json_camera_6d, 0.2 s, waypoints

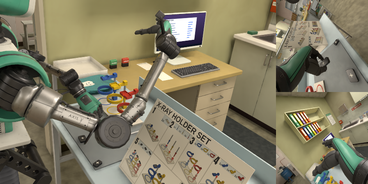R 41 -256 1089, -66 -24 71, 71 -50 49, 96, tips 15 -12 123, 21 106 124, 4 106 125, -13 107 122, -28 104 102. L -186 134 1188, 22 75 62, -65 -36 67, 10, tips 15 -29 125, 16 -65 126, 6 -44 68, -10 -42 60, -22 -40 55. Base. Camera 1614, 8 -89 -45
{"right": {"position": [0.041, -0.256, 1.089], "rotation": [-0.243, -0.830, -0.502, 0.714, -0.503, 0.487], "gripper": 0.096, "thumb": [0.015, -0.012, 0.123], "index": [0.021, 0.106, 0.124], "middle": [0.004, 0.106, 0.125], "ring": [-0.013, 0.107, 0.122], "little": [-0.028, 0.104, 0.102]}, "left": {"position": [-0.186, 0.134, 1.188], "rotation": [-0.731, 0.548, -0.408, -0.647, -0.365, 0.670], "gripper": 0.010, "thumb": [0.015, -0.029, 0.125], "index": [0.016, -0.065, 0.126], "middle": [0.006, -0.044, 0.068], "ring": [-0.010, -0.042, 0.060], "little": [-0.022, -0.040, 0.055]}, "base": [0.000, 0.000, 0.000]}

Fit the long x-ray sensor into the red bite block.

{"right": {"position": [0.041, -0.256, 1.089], "rotation": [-0.243, -0.830, -0.502, 0.714, -0.504, 0.487], "gripper": 0.096, "thumb": [0.015, -0.012, 0.123], "index": [0.021, 0.106, 0.124], "middle": [0.004, 0.106, 0.125], "ring": [-0.013, 0.107, 0.122], "little": [-0.028, 0.104, 0.102]}, "left": {"position": [-0.173, 0.109, 1.195], "rotation": [-0.623, 0.605, -0.497, -0.760, -0.318, 0.567], "gripper": 0.000, "thumb": [0.015, -0.035, 0.123], "index": [0.016, -0.059, 0.125], "middle": [0.006, -0.044, 0.068], "ring": [-0.010, -0.041, 0.060], "little": [-0.021, -0.040, 0.055]}, "base": [0.000, 0.000, 0.001]}
